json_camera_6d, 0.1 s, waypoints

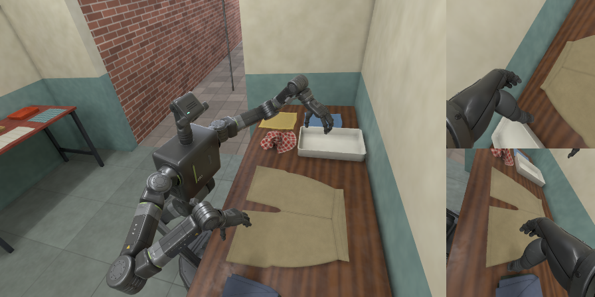R 39 316 943, 14 80 58, 74 -48 48, 84, tips 15 -2 125, 21 96 126, 4 98 125, -12 97 122, -28 100 105. L 437 -96 1129, 21 77 60, -68 -33 66, 84, tips 15 2 125, 21 -96 126, 4 -98 125, -12 -97 122, -28 -100 105. Base. Camera 986, -13 -80 -58
{"right": {"position": [0.039, 0.316, 0.943], "rotation": [-0.661, -0.363, 0.656, 0.737, -0.475, 0.480], "gripper": 0.084, "thumb": [0.015, -0.002, 0.125], "index": [0.021, 0.096, 0.126], "middle": [0.004, 0.098, 0.125], "ring": [-0.012, 0.097, 0.122], "little": [-0.028, 0.100, 0.105]}, "left": {"position": [0.437, -0.096, 1.129], "rotation": [-0.706, 0.546, -0.451, -0.677, -0.333, 0.656], "gripper": 0.084, "thumb": [0.015, 0.002, 0.125], "index": [0.021, -0.096, 0.126], "middle": [0.004, -0.098, 0.125], "ring": [-0.012, -0.097, 0.122], "little": [-0.028, -0.100, 0.105]}, "base": [0.000, 0.000, 0.000]}

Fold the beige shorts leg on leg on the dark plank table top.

{"right": {"position": [0.039, 0.321, 0.946], "rotation": [-0.661, -0.363, 0.656, 0.737, -0.475, 0.480], "gripper": 0.076, "thumb": [0.015, 0.001, 0.125], "index": [0.021, 0.091, 0.126], "middle": [0.004, 0.092, 0.125], "ring": [-0.012, 0.091, 0.122], "little": [-0.028, 0.095, 0.107]}, "left": {"position": [0.444, -0.044, 1.097], "rotation": [-0.783, 0.525, -0.333, -0.571, -0.395, 0.719], "gripper": 0.076, "thumb": [0.015, -0.003, 0.125], "index": [0.021, -0.092, 0.126], "middle": [0.004, -0.095, 0.125], "ring": [-0.012, -0.091, 0.122], "little": [-0.028, -0.094, 0.107]}, "base": [0.000, 0.000, 0.000]}
